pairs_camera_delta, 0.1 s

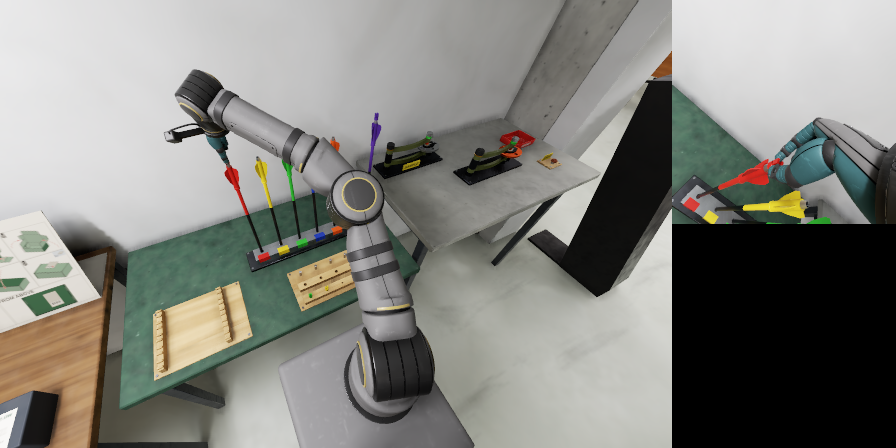R -278 -167 636, 0 64 77, -37 -71 60, 1, tips 12 29 105, 13 49 106, 5 36 62. Base. Camera 825, 0 -65 -76

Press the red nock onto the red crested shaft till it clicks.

position x=-1 y=-2 z=+1 grip=-1 thumb thumb_x=+0 thumb_y=+0 thumb_z=+0 index index_x=+0 index_y=+0 index_z=+0 middle middle_x=+0 middle_y=+0 middle_z=+0 | base forward=+0 left=+0 turn_left=+0.0
